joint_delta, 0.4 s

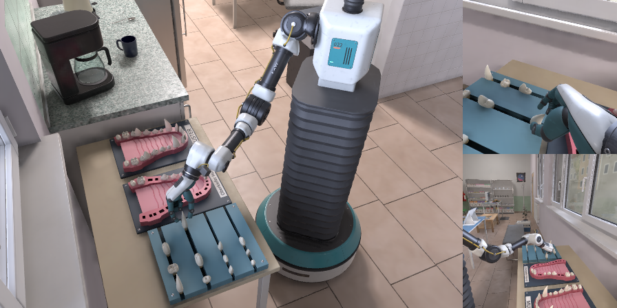R joints 32 15 63 1 -51 55, 646 -386 48, 34 28 -90, 66 -76 1, 17, tips 15 24 124, 15 69 125, 7 43 74, -10 40 66, -21 39 60. Torso joints 400. Base. Camera 1384 38 1145, -68 -23 -69, -32 95 0

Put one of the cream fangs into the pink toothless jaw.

R497502505502498500499t500500500i500500500m500500500r500500500l501500499 B500500500
